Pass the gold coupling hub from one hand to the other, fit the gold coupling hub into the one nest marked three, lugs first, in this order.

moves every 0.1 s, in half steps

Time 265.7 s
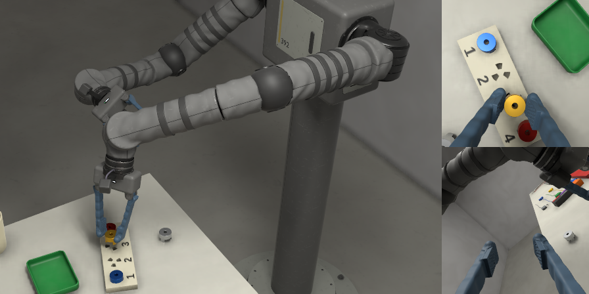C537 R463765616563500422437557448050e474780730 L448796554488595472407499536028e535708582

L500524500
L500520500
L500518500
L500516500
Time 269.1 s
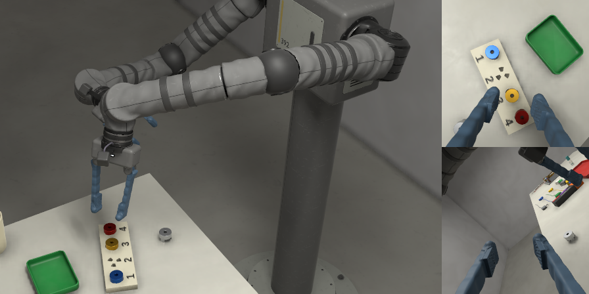C537 R463765616563500422437557448050e474780730 L448778554488595472407499536045e537698582

done
